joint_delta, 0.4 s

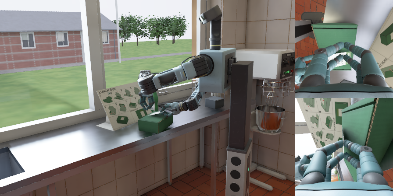R joints 36 24 -100 112 -38 -95 -81, 408 -22 1037, 94 0 -33, -33 0 -94, 0, tips 18 -6 129, 19 4 130, -19 5 130, -19 -5 130. L joints 69 24 -78 89 71 -92 -118, 483 62 1079, -1 -3 -100, 100 0 -1, 0, tips 18 7 130, 19 -7 130, -19 -8 130, -19 5 130. Torso joints 897. Base. Camera -362 1515 1553, 49 -84 -24, -87 -49 -4

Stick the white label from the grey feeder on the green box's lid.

R500500502501505501498500t500519489i500467475m500466473r500534474 L492317464310455534505501t500498499i500504499m500503499r500497499 B500500500
